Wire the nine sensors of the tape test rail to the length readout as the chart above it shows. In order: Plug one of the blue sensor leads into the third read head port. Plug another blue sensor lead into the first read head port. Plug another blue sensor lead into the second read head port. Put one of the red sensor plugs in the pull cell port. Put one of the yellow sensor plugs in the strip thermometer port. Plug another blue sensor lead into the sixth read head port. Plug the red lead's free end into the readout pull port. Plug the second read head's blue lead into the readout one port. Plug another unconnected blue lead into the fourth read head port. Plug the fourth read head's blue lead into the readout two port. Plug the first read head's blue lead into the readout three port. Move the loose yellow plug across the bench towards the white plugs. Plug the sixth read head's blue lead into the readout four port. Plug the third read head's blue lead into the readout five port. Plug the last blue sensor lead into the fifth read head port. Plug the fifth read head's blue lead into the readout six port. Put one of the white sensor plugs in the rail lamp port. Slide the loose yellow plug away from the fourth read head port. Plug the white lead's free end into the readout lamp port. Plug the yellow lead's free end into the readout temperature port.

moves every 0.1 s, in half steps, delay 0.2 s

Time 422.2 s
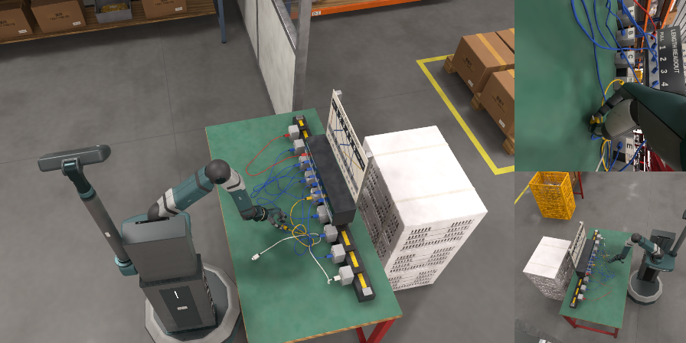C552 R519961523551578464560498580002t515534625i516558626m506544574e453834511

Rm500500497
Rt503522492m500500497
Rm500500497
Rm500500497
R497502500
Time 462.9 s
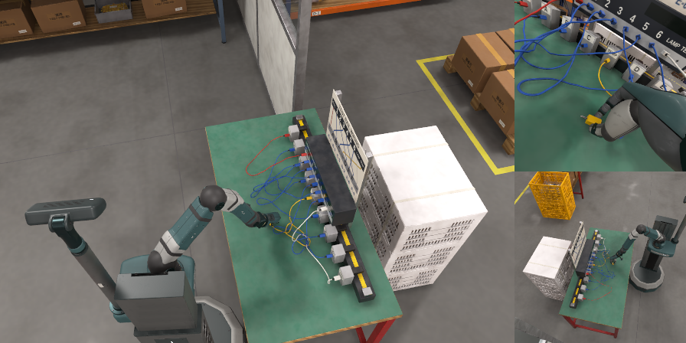C552 R505961527493595530597500523003t514533624i516558626m506544568e450833479

R499504496527526502500
R499504496527524502500
R497504494528524501500
R497506494528522498500t500504499
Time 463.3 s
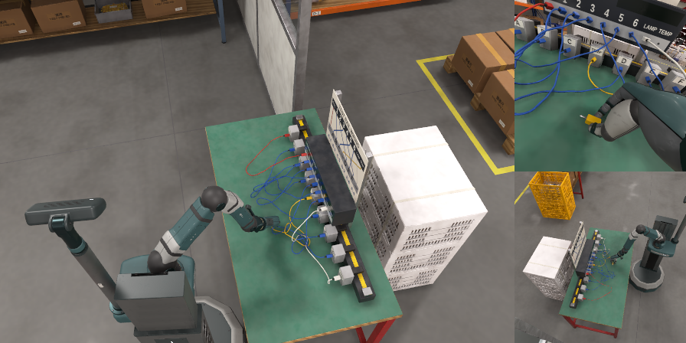C552 R505961527497589546600500507003t516533624i516558626m506544568e451835479

R497506494528520498500
R499506496531520498500
R499506496533518496500
R497506497531516495500
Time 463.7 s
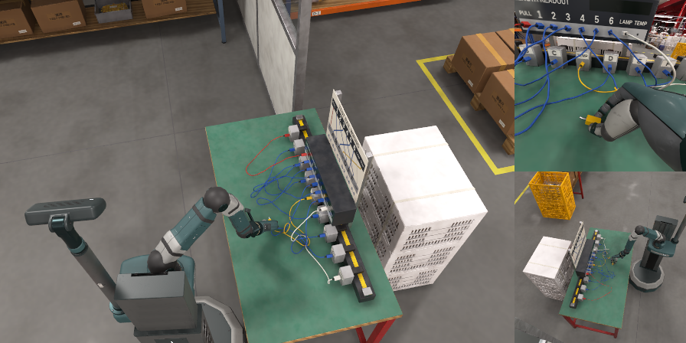C552 R505961527506578563600500491003t515533624i516558626m506544568e454839480

R497506497528514495500
R497506497524510493500
R499504499517506495500
R500504500511504497500
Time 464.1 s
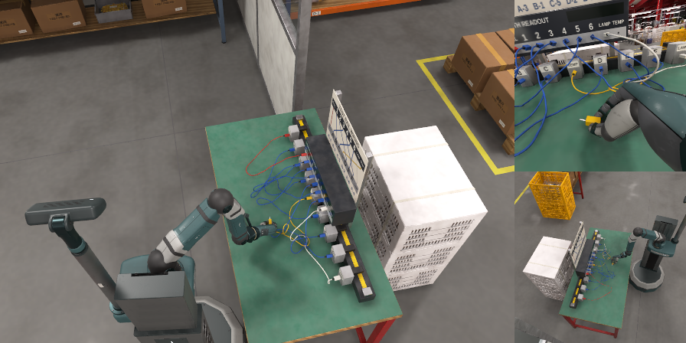C552 R504962526516561578598500479003t515533624i516558626m506544568e457845483

hold
hold
R500502500501500499500
hold
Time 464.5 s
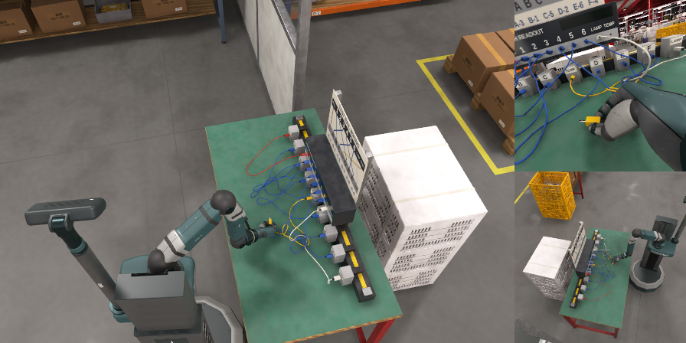C552 R504962526518557580597500477003t516533624i516559626m506544568e458847483

hold
R498480483500502500500t500507499i501493498
R494460462500506500500t501516495i503483494
R486454428500512500500t503527489i505473487m500500498
